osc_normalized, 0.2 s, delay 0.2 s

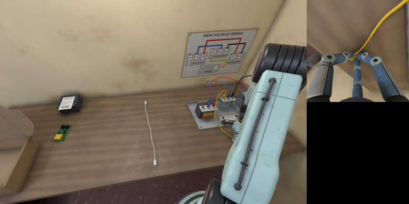R 120 -464 21, -20 -3 -98, 10 -100 1, 4, tips 0 -20 145, 3 2 145, -6 2 147. Base. Head -33 45. Camera 39 165 742, 59 -39 -71, -55 -83 0

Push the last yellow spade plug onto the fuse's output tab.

[-0.001, 0.001, 0.082, 0.000, 0.000, 0.000, 0.53, 0.000, -0.011, 0.008, 0.012, 0.007, 0.019, -0.010, 0.004, 0.019, 0.000, 0.000, 0.000, 0.000, 0.000]
